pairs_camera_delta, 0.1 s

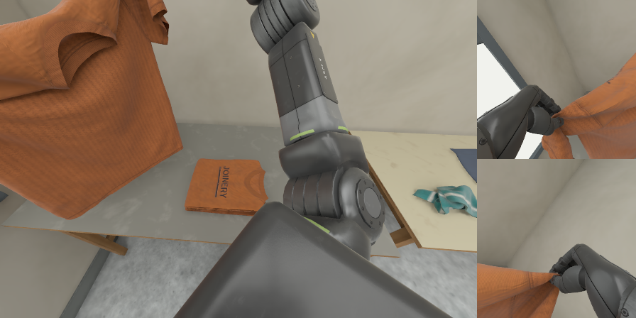R -263 -484 360, -39 31 87, -63 -78 -1, 0, tips 15 40 125, 22 52 126, 3 47 125, -13 46 122, -28 49 109. L -523 -110 149, -11 29 95, 69 71 -14, 0, tips 14 -38 125, 21 -52 126, 4 -51 126, -12 -47 122, -27 -49 109. Base. Head -50 48. Camera 679, 0 -67 -74

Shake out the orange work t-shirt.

R: position x=+3 y=-18 z=+21 rotation rx=+0.9 ry=+0.3 rz=+1.0 grip=+1 thumb thumb_x=+4 thumb_y=+31 thumb_z=-15 index index_x=-3 index_y=-19 index_z=-9 middle middle_x=+2 middle_y=-8 middle_z=-4 ring ring_x=+0 ring_y=+1 ring_z=+0 little little_x=+0 little_y=+1 little_z=+0 | L: position x=+33 y=-4 z=+7 rotation rx=+0.0 ry=+3.3 rz=-0.2 thumb thumb_x=+4 thumb_y=-32 thumb_z=-15 index index_x=-2 index_y=+19 index_z=-9 middle middle_x=+1 middle_y=+9 middle_z=-5 little little_x=-1 little_y=+0 little_z=+0 | base forward=+0 left=+0 turn_left=+0.0
